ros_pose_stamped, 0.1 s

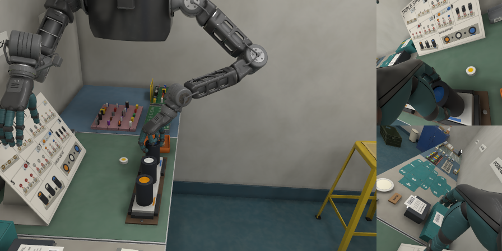R 679 -162 1163, 0 0 -100, 100 0 0, 96, tips 15 -12 123, 21 106 124, 4 106 125, -13 107 122. L 357 130 930, 0 0 -100, -57 82 0, 49, tips 15 -13 124, 24 -77 126, 6 -77 125, -10 -43 56. Base. Camera 1442 264 1626, -88 0 -48, -3 100 5
right_pose: {position: {x: 0.6791, y: -0.1616, z: 1.1631}, orientation: {x: 0.707, y: 0.707, z: 0.000, w: 0.000}}
right_gripper: {position: 0.0960}
right_thumb: {thumb_x: 0.0149, thumb_y: -0.0120, thumb_z: 0.1231}
right_index: {index_x: 0.0211, index_y: 0.1056, index_z: 0.1242}
right_middle: {middle_x: 0.0039, middle_y: 0.1063, middle_z: 0.1253}
right_ring: {ring_x: -0.0126, ring_y: 0.1067, ring_z: 0.1216}
left_pose: {position: {x: 0.3566, y: 0.1298, z: 0.9298}, orientation: {x: -0.301, y: 0.954, z: 0.002, w: 0.000}}
left_gripper: {position: 0.0487}
left_thumb: {thumb_x: 0.0147, thumb_y: -0.0134, thumb_z: 0.1241}
left_index: {index_x: 0.0239, index_y: -0.0773, index_z: 0.1256}
left_middle: {middle_x: 0.0058, middle_y: -0.0769, middle_z: 0.1250}
left_ring: {ring_x: -0.0098, ring_y: -0.0426, ring_z: 0.0561}
base: {forward: 0.0000, left: 0.0000, turn_left: 0.000}

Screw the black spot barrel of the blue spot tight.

right_pose: {position: {x: 0.6791, y: -0.1619, z: 1.1632}, orientation: {x: 0.707, y: 0.707, z: 0.000, w: 0.000}}
left_pose: {position: {x: 0.3565, y: 0.1295, z: 0.9298}, orientation: {x: -0.126, y: 0.992, z: -0.002, w: -0.003}}
left_gripper: {position: 0.0337}
left_thumb: {thumb_x: 0.0162, thumb_y: -0.0314, thumb_z: 0.1214}
left_index: {index_x: 0.0229, index_y: -0.0678, index_z: 0.1243}
left_middle: {middle_x: 0.0060, middle_y: -0.0683, middle_z: 0.1230}
left_ring: {ring_x: -0.0098, ring_y: -0.0429, ring_z: 0.0558}
